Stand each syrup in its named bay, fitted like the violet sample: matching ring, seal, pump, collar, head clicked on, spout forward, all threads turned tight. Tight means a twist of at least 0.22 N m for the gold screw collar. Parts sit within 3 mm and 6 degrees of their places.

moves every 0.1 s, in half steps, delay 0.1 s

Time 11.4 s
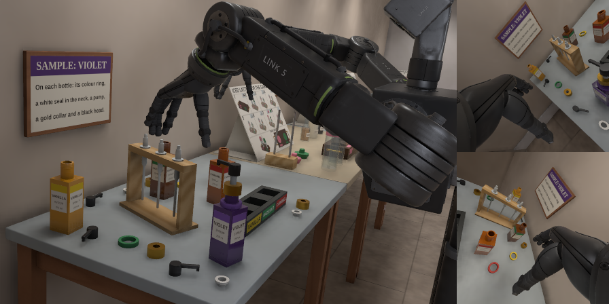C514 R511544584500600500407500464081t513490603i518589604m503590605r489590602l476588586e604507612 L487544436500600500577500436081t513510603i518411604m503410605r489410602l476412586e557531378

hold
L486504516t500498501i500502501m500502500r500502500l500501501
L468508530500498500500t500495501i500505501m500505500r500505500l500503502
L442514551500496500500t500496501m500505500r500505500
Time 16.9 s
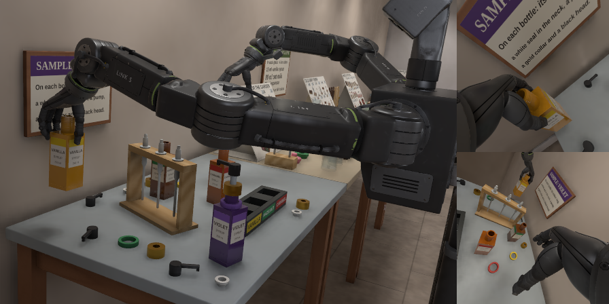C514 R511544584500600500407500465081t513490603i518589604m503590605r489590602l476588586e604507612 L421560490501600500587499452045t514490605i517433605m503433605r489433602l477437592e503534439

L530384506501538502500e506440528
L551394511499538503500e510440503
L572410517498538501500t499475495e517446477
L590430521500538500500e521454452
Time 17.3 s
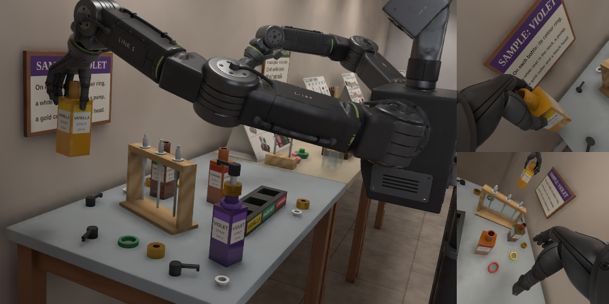C514 R511544584500600500407500464081t513490603i518589604m503590605r489590602l476588586e604507612 L425542492499600500575500434045t514490605i517433605m503433605r489433602l477437592e503525442

L604454522500538500500e523462439
L613474523499538498500e527470433
L617488524501538496500e523478441
L620494525501538496500e522486448
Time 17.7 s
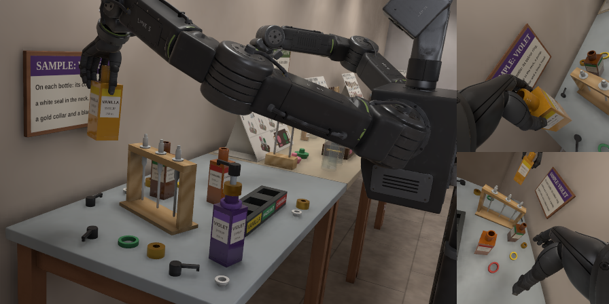C514 R511544584500600500407500464081t513490603i518589604m503590605r489590602l476588586e604507612 L442535496498600499559501419045t513490605i517433605m503433605r489432602l477437592e507518432

L620496527501538497500e520488455
L620496527499538498500e516494462
L620494527499538498500e513498470
L618494526499538498500e509500478
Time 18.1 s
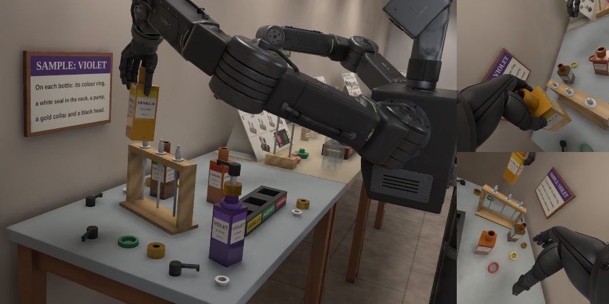C514 R511544584500600500407500464081t513490603i518589604m503590605r489590602l476588586e604507612 L461534500499600500540500408045t513490605i517433605m503433605r489432602l477437592e511516423

L618494526501538496500e507500485
L618494526501538496500
L620494527501538497500
L620494527499538498500
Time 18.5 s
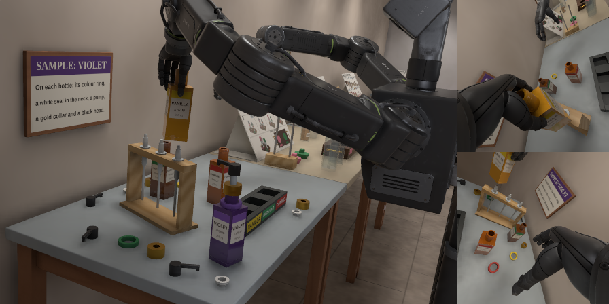C514 R511544584500600500407500464081t513490603i518589604m503590605r489590602l476588586e604507612 L480533505499600500519500402045t513490605i517433605m503433605r489432602l477437592e513516419

L618494528499538498500
L618496526499538498500
L616506526499538498500e497496510
L613520525499538498500e495498510
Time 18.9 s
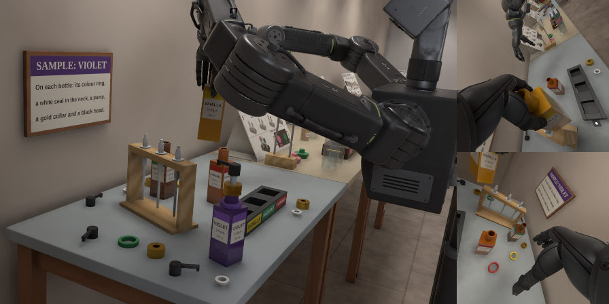C514 R511544584500600500407500464081t513490603i518589604m503590605r489590602l476588586e604507612 L499533510499600500497500400045t513490605i517433605m503433605r489432602l477437592e513516419

L604540522499538498500e491508512
L588562519501538497500e489520510
L564584513501536497500e486534507
L541600509501534497500
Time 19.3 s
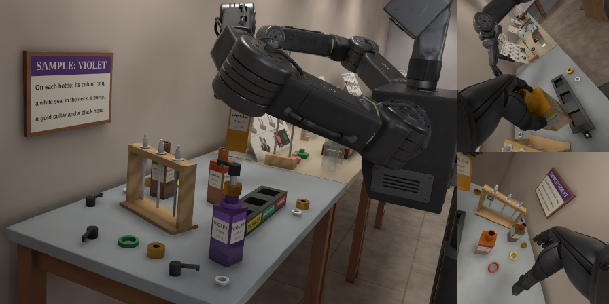C514 R511544584500600500407500465081t513490603i518589604m503590605r489590602l476588586e604507612 L515540514499600500475499403045t513490605i517433605m503433605r489432602l477437592e512516421

L524610502499530498500
L513614500499524498500
L508608499499518498500
L506598498
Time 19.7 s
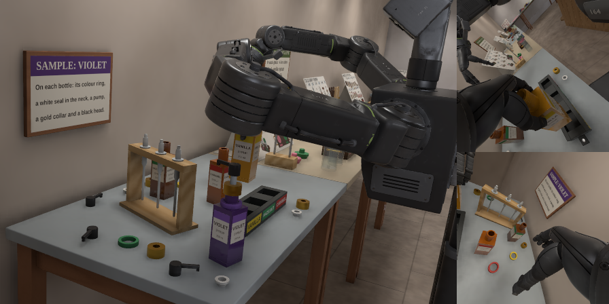C514 R511544584500600500407500464081t513490603i518589604m503590605r489590602l476588586e604507612 L518559514500600500459500409045t513490605i517433605m503433605r489432602l477437592e509524421

L504580499500506500500
L503556497
L504532499
L504514499
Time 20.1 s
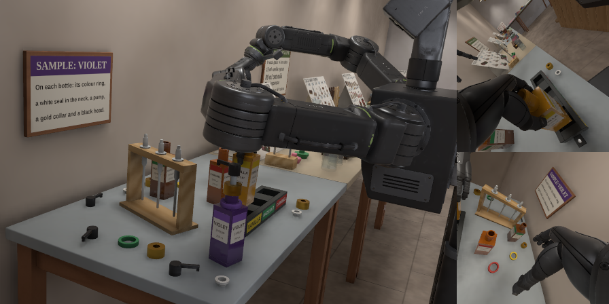C514 R511544584500600500407500464081t513490603i518589604m503590605r489590602l476588586e604507612 L518572514500600500456500410045t513490605i517433605m503433605r489432602l477437592e508531421

hold
hold
hold
hold
hold
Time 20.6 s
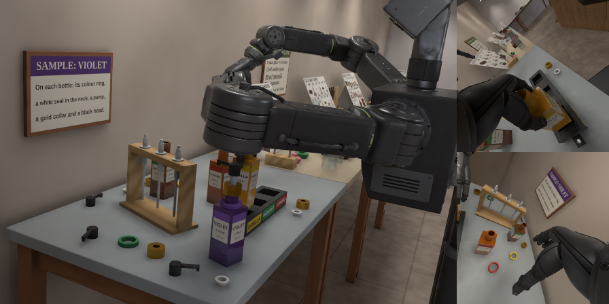C514 R511544584500600500407500465081t513490603i518589604m503590605r489590602l476588586e604507612 L519574514500600500456500410045t513490605i517433605m503433605r489432602l477437592e508532421

hold
L500496500499502496500
L498498501498504494500
L498510501498504494500
L498524501
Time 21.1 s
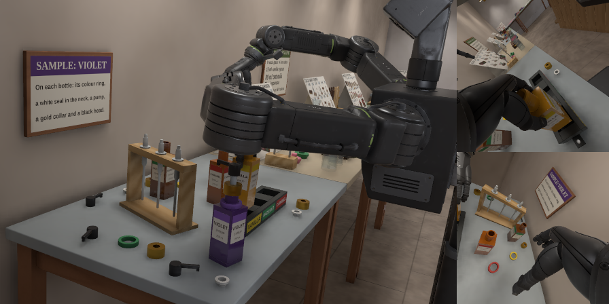C514 R511544584500600500407500464081t513490603i518589604m503590605r489590602l476588586e604507612 L518574514501600499455500411045t513490605i517433605m503433605r489432602l477437592e508532421

L502534499
L501538497
L502538499
L502536499
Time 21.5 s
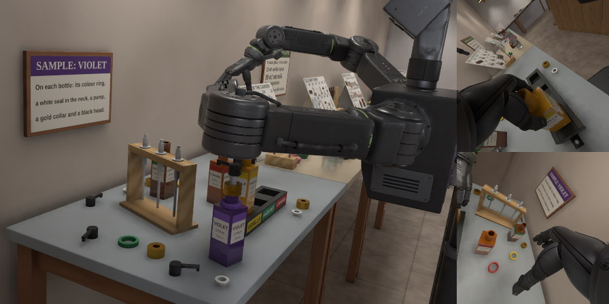C514 R511544584500600500407500464081t513490603i518589604m503590605r489590602l476588586e604507612 L518579515503600498454500411045t513490605i517433605m503433605r489432602l477437592e508535422

L502528499e499506503
L502522499
L502512499
hold
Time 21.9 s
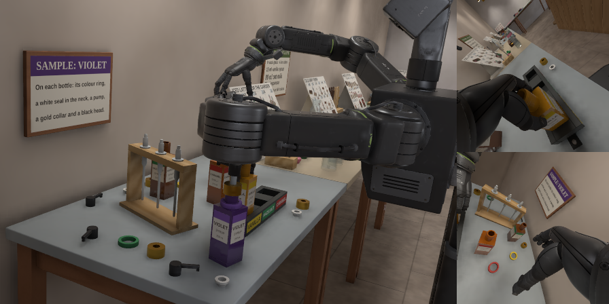C514 R511544584500600500407500465081t513490603i518589604m503590605r489590602l476588586e604507612 L518585515503600499454500411045t512490605i517433605m503433605r489432602l477437592e508537422

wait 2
L504500499t499487498i500507499m500504499r500501500
Lt501500500i500501500m500501500r500501500
Lt500501500i500499500m500499500r500499500l500499500
Lt500501500i500498500m500498500r500498500l500498500
Lt500501500i500497500m500497500r500497500l500497500
Lt500502500i500497500m500497500r500497500l500496500
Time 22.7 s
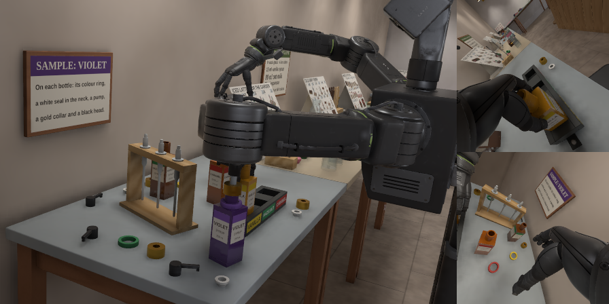C514 R511544584500600500407500464081t513490603i518589604m503590605r489590602l476588586e604507612 L518586515503600499454500411050t512493605i517431605m503430605r489430602l477435592e508537422

Lt500503500i500497500m500497500r500497500l500491500
Lt500502500l501494500
L502488499t500504500i500495500m501495500r500494500l500494499
L502470499l500496499
L501444502
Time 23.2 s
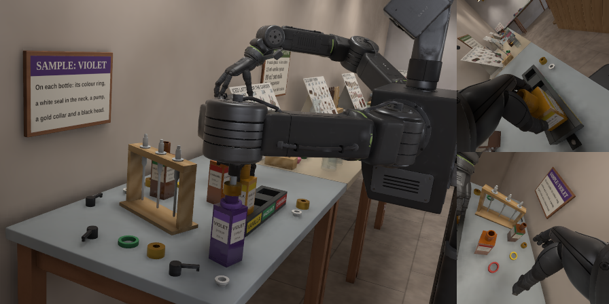C514 R511544584500600500407500464081t513490603i518589604m503590605r489590602l476588586e604507612 L518586515503600499454500411056t512496605i517427605m503427605r489426602l477427592e508537422

L499418504500502500500
L495406521500506500500t500503500i501496500m500496500r501497500l500497499
L488408545501510502500e484460557
L480424573501514502500e477464585
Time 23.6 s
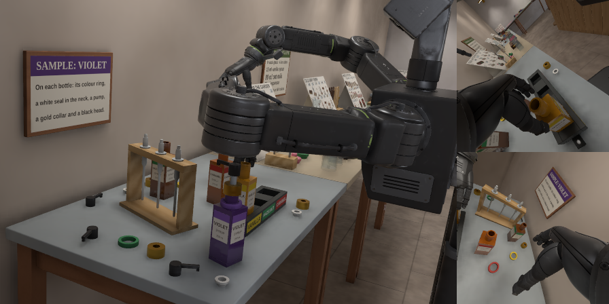C514 R511544584500600500407500464081t513490603i518589604m503590605r489590602l476588586e604507612 L518574516503600499453500412063t512499605i517423606m504423605r489422602l477423591e507533423

L473444597501516502500r500499500l500498499e476468611
L470464611503516503500
L470478617503516503500l500499500
L470490617503516503500l500501501
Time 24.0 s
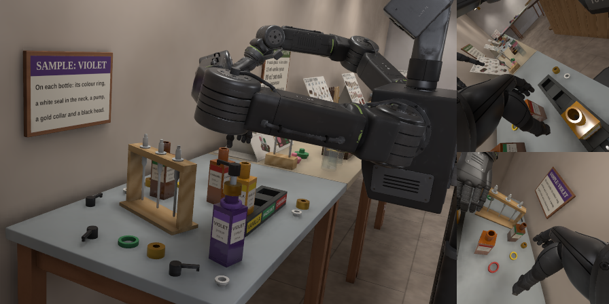C514 R511544584500600500407500465081t513490603i518589604m503590605r489590602l476588586e604507612 L513564530502600498446500416068t512501605i518420605m504420605r490420602l477420590e503528439

L470502613503516503500l500500501
L473518597503512503500
L480532573503508503500
L487538547l500498499
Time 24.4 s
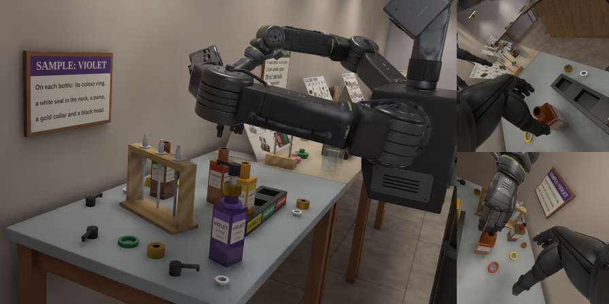C514 R511544584500600500407500465081t513490603i518589604m503590605r489590602l476588586e604507612 L508563549501600499438500421068t512501605i518420605m504420605r490420602l477421590e503529460

L495536523501502504500
L498526507
hold
hold
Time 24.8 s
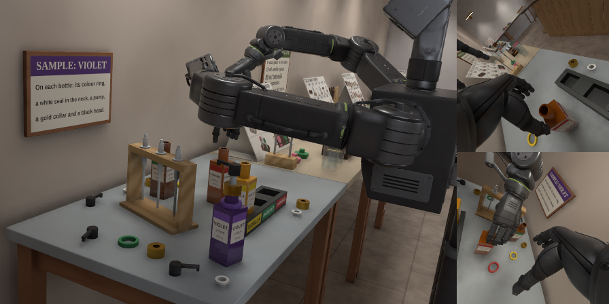C514 R511544584500600500407500464081t513490603i518589604m503590605r489590602l476588586e604507612 L506569555500600500437500422068t512501605i518420605m504420605r490420602l477421590e503532466

hold
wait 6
L501498496
hold
hold
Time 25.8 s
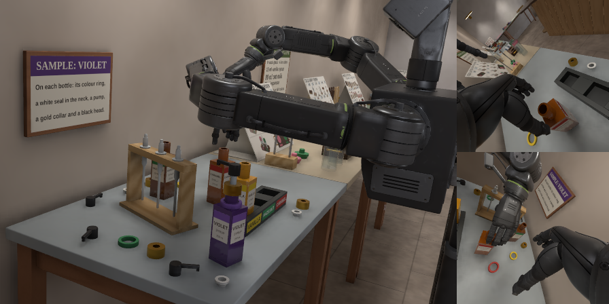C514 R511544584500600500407500464081t513490603i518589604m503590605r489590602l476588586e604507612 L506570555500600500437500422068t512501605i518420605m504420605r490420602l477421590e503532466

hold
L501518497e500506500
L501538496e498516501
L501554496499500498500e498526501
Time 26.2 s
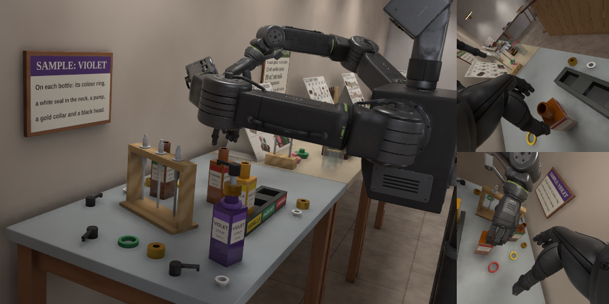C514 R511544584500600500407500464081t513490603i518589604m503590605r489590602l476588586e604507612 L506571555500600500437500422068t512501605i518420605m504420605r490420602l477421590e503532466

L501558496e498530501
L501560497e500530500
L502556499
L503550497
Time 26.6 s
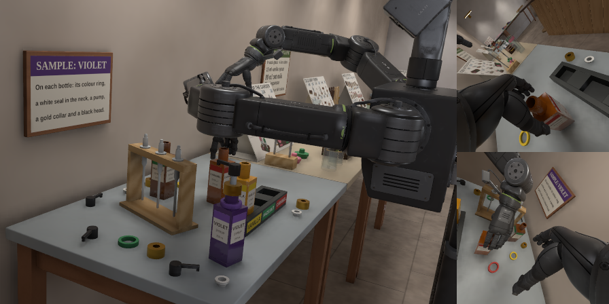C514 R511544584500600500407500464081t513490603i518589604m503590605r489590602l476588586e604506612 L505581554501600500437500422068t512501605i518420605m504420605r490420602l477421590e503536465

L502538499t500498500i500502500m500503500r500503500l500503501
L501526497t500492500i500508500m500508500r500509500l500509502
L501514497t500488500i500511500m500512500r500512500l499512501
Lt500489500i500511500m500512500r500512500
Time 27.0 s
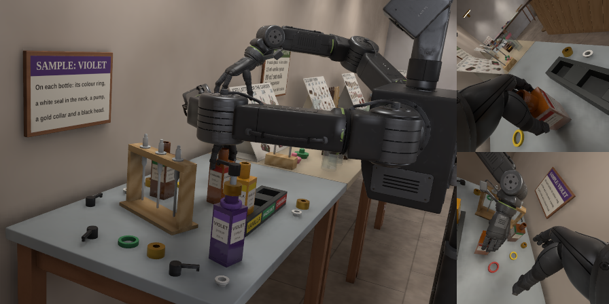C514 R511544584500600500407500465081t513490603i518589604m503590605r489590602l476588586e604507612 L505587554501600500437500423058t512496605i518426606m504426605r490426602l478429593e503540466

Lt501500500i499500500m500501500r500505500l499500498
L501500497t501495500i499501500m500499500r500501500l500497499
Lt501484498i500506499m500501499r500502500
Lt501475495i500513498m500507498r500503500l500501500
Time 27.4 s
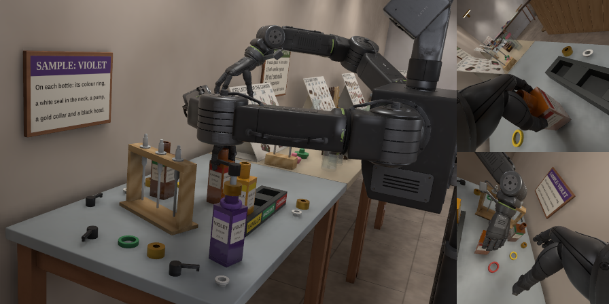C514 R511544585500600500407500465081t513490603i518589604m503590605r489590602l476588586e604507612 L506588554501600500437500423048t513490605i517430606m504430606r490431602l477432592e503541466

Lt501478496m500508499l500502500
L501490497t501477495i500515498m500510498r500505499l500504500
L503472497m500510499
L514454497502498499500
L533438499503494501500t501476495l500501500
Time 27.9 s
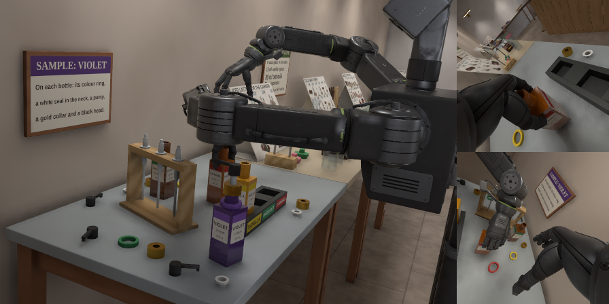C514 R511544585500600500407500464081t513490603i518589604m503590605r489590602l476588586e604507612 L505586554501600500437500422045t513489605i518432605m503432605r489432602l477435592e503540465

L558430501501490502500e500452489
L579432501500484500500e501448491
L594440502500480500500e503448490
L605448503499480498500e506446500
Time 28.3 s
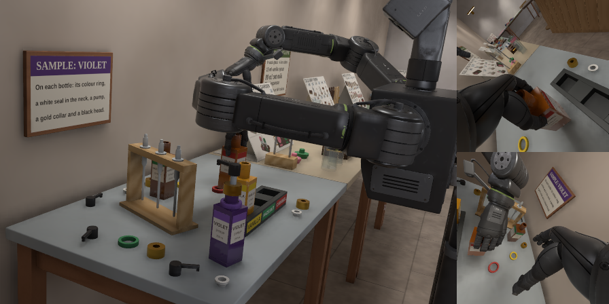C514 R511544584500600500407500464081t513490603i518589604m503590605r489590602l476588586e604507612 L515576555500600500442500418045t514489605i518432605m503432606r489432602l477436592e503534463

L607456502500480500500e508448505
L605464503502482499500e512446509
L592480501502484499500
L572500500
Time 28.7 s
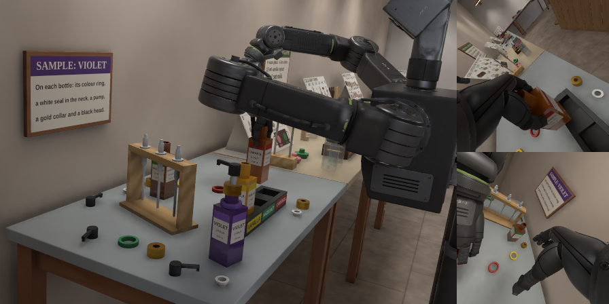C514 R511544584500600500407500464081t513490603i518589604m503590605r489590602l476588586e604507612 L532569556499600500452500412045t514489605i518432605m503432606r489432602l477436592e504524464

L547514500499494498500
L525524499
L510520498t499475494i499513498m500508498
hold
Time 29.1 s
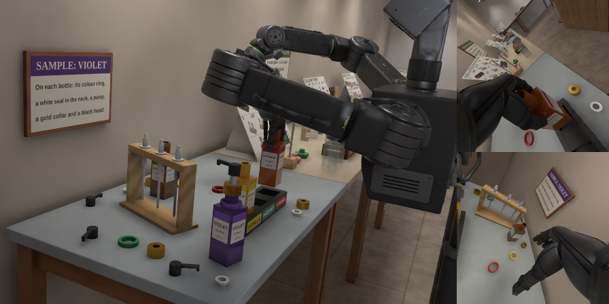C514 R511544585500600500407500464081t513490603i518589604m503590605r489590602l476588586e604507612 L539572556500600500455500411045t514489605i518432605m503432606r489432602l477436592e505521466

hold
hold
hold
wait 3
L503498497500502500500
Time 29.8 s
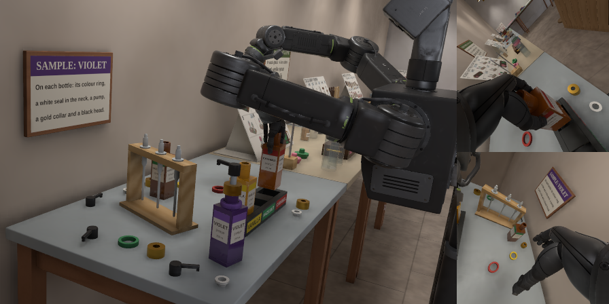C514 R511544585500600500407500465081t513490603i518589604m503590605r489590602l476588586e604507612 L540573556500600500455500411045t513489604i517432605m503432605r489432602l477436592e505522466

L503502497499504498500
L501512497
L501524497
L501534497
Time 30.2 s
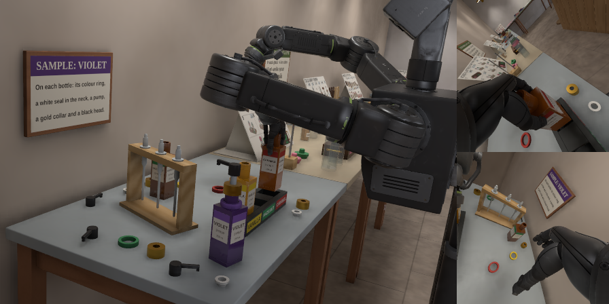C514 R511544585500600500407500465081t513490603i518589604m503590605r489590602l476588586e604507612 L540575556501600499454500411045t513489604i517432605m503432605r489432602l477436592e505523466

L501538497
L501538497e498518505
L501536497e498518507
L503530497e499512504
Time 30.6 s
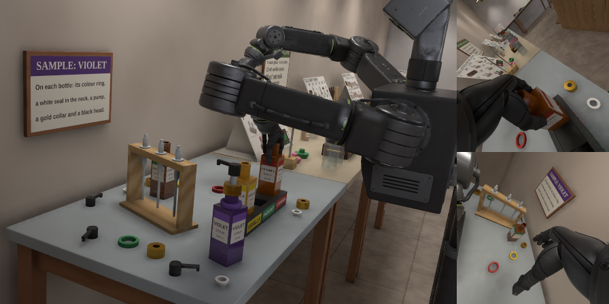C514 R511544584500600500407500464081t513490603i518589604m503590605r489590602l476588586e604507612 L540582556501600499454500411045t513489604i517432605m503432605r489432602l477436592e504527467

L501522497e499512503
L503512497e499510504
Le499506504
hold
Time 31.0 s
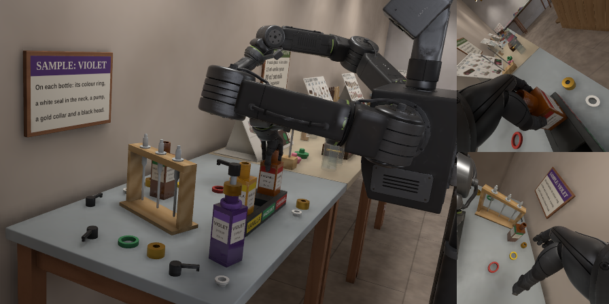C514 R511544585500600500407500464081t513490603i518589604m503590605r489590602l476588586e604507612 L540586556501600499454500411045t513489604i517432605m503432605r489432602l477436592e504529467

hold
L501498497
hold
L501500497t499487498i500507499m500504499r501502500
Lt499500500i500501500m500501500r500501500
Lt500501500i500499500m500499500r500499500l500499500
Lt500501500i500498500m500498500r500498500l500498500
Lt500501500i500498500m500497500r500497500l500497500
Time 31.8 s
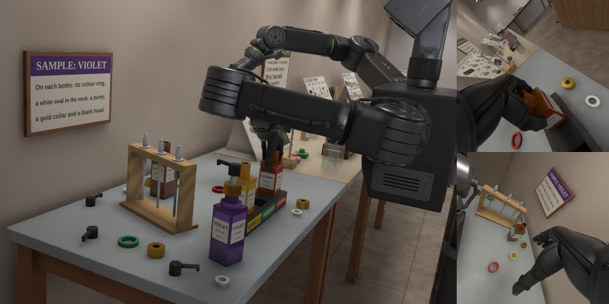C514 R511544584500600500407500465081t513490603i518589604m503590605r489590602l476588586e604506612 L540586556501600499454500411049t513492604i517430605m503430605r489431602l477435592e504529468

Lt500502500i500497500m500497500r500497500l500496500
Lt500505500i500496500m500497500r500497500l500491500
Lt500503500i500498500m500499500l501494500
R493502492500502500500t500505501i500495501m500495500r500495500l500497502 L501486497t500505500i501496500m500496500r500495500l501495500
R474508482500506500500 L501464497t500503500l501498500
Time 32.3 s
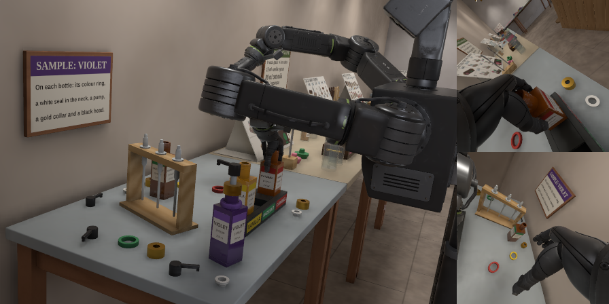C514 R511544584500600500406500465081t513490603i518589604m503589605r489590602l476588586e604506612 L540586556501600499454500411056t513495604i517427605m503427605r489427602l477426592e504529467

R455514469500514500500t500504501i500494501m500495500r500495500l500497502 L501432496l500497499
R437520461500526500500t500506500i500495500m500495500r500495500l500496502 L497402492500494500500i500499500l499497499e507450485
R428524454501538502500t500505500m500495500r500495500 L489382481500486500500e510434469
R425524452501544502500t500511501i500496500m500497500l500497501 L476378462500472500500e510430445
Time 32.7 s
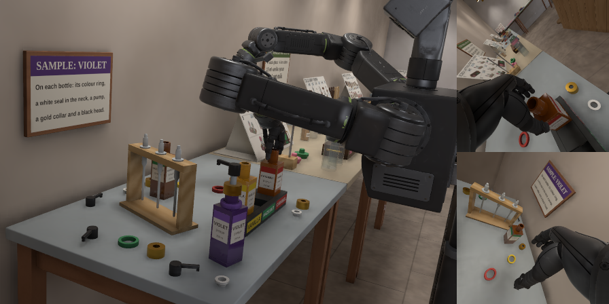C514 R503547580501600499404501474072t513497605i518580606m503582605r490582602l476583588e598505609 L539575556501600499455500411062t513498604i518424605m503424605r489423602l477424591e504525466

R423524451501548502500t500501500i500499500m500498500l501500500 L459394438500462500500e509438418
R423524451501548502500i500501500l500499500 L440422415500456500500e508454393
R423524451503548501500i500501500 L426452401500452500500e509474378
R421524452501548504500 L416478392500452500500e513492370
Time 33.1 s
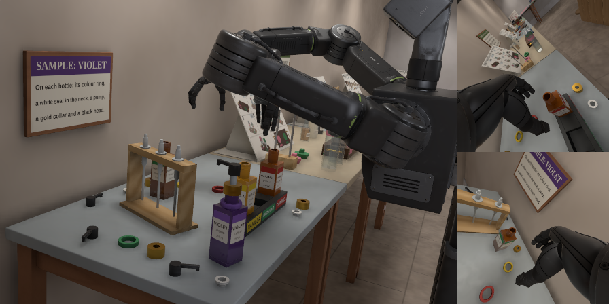C514 R490551572501600499400501500067t513500605i518579605m503580605r490580602l477581589e586501599 L532558546501600500475500403062t513498604i518424605m503424605r489423602l476422591e506514454

R423526451501548504500t500499500l501499501 L415492388500450500500e517506371
R424528453501548504500e416526420 L414500386501452502500e522514373
R426534454501548502500e413548425 L414502386499450503500e529520379
R429542457501548502500l500501500e414568427 L414504386498450501500e533526386
